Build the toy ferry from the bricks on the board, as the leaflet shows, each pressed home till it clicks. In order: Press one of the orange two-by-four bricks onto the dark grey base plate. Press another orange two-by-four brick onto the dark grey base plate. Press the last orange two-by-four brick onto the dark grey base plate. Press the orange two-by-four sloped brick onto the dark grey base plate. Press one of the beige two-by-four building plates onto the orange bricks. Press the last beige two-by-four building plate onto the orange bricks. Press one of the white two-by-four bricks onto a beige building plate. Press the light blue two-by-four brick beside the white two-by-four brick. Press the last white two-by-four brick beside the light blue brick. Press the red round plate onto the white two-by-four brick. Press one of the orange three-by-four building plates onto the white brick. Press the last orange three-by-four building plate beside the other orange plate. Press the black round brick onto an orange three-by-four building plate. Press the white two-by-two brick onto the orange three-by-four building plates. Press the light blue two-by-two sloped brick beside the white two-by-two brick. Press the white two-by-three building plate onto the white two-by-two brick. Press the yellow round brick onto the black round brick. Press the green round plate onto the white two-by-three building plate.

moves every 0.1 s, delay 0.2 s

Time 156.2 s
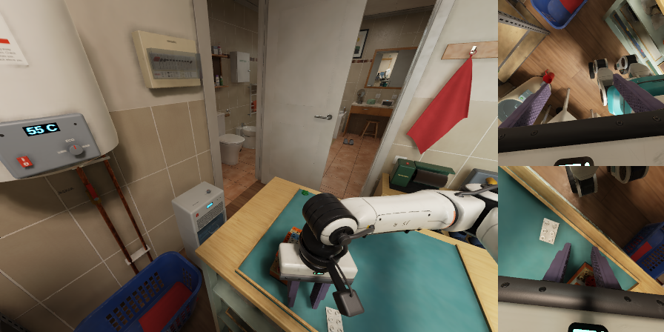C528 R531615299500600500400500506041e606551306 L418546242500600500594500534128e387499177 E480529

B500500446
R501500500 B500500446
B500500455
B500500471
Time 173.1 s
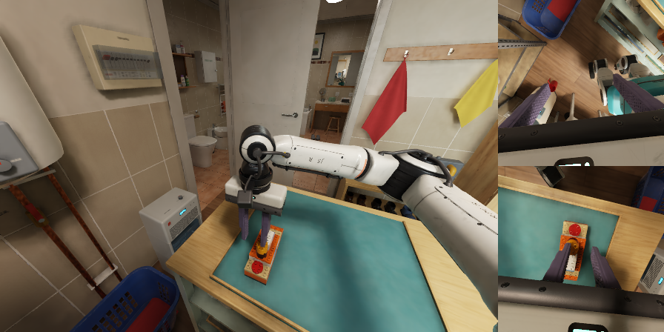C528 R504595325500600500407500537041e575542321 L418546242500600500594500534128e387500174 E480529

B500500569
L500500499 B500500573
B500500576
B500500576
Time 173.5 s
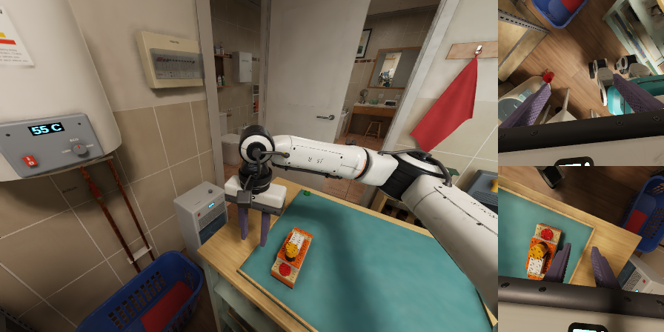C528 R504595325500600500407500537041e574542322 L418546241500600500594500534128e388500173 E480529

B500500575
B500500571
B500500566
B500500559
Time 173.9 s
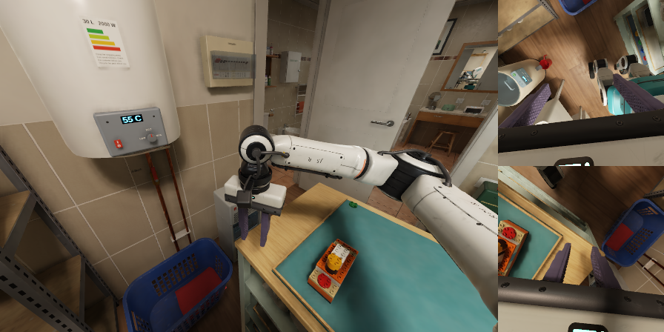C528 R504595325500600500407500537041e574542322 L418546241500600500594500534128e387500173 E480529

B500500550
B500500540
L501500501 B500500530
R501500500 B500500518
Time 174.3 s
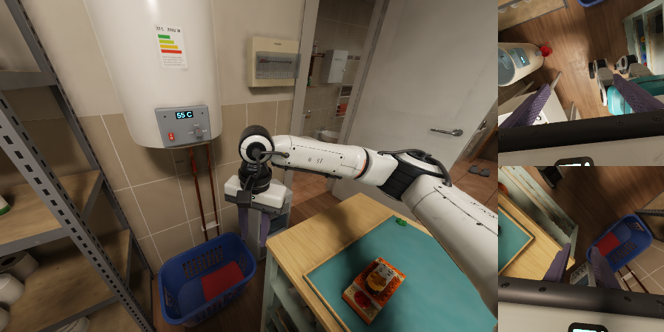C528 R504595325500600500407500538041e576542321 L418546241500600500594500534128e387500175 E480529

B500500507
L500500501
hold
hold
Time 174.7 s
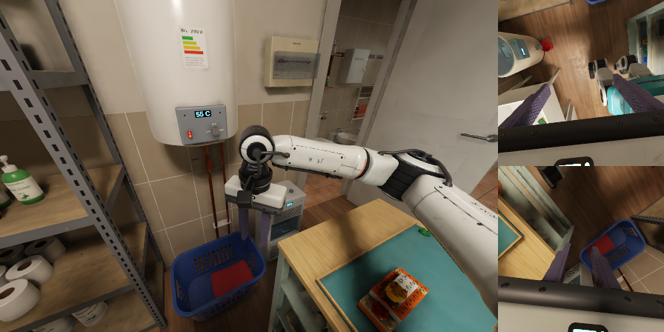C528 R504595325500600500407500537041e577542320 L418546242500600500594500534128e387500177 E480529

hold
R521503504500502500488
R543505508500505500500
R556506509499507500500
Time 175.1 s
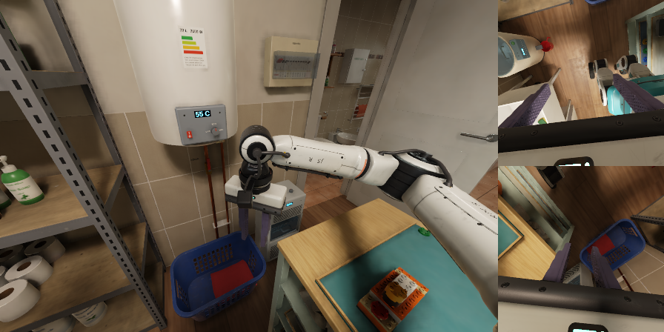C528 R505595325500600500407500538041e581542319 L418546242500600500594500534128e387499177 E480529

R560506510499507500500
R561505510500507500500
R561505510500507499500
R561504511500507499500
